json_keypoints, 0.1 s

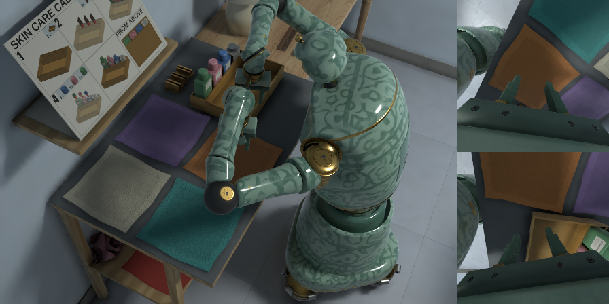R 417 -20 143, 3 -4 -100, 98 19 2, 50. L 404 184 142, 1 0 -100, 98 20 1, 50. Base. Camera 114 1193 1481, 18 -58 -79, -95 -31 1
{"right": {"points": [414.4, -15.3, 263.1, 383.0, -26.9, 142.6, 451.8, -13.3, 143.8]}, "left": {"points": [403.2, 184.0, 261.7, 438.2, 190.6, 141.9, 369.4, 176.9, 141.5]}, "base": [0.0, 0.0, 0.000]}

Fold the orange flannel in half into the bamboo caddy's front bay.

{"right": {"points": [402.6, -3.5, 256.2, 368.6, -8.4, 136.0, 438.6, -3.6, 136.5]}, "left": {"points": [402.8, 186.3, 257.2, 438.3, 188.5, 137.4, 368.3, 183.5, 137.1]}, "base": [-0.1, -0.1, 0.000]}
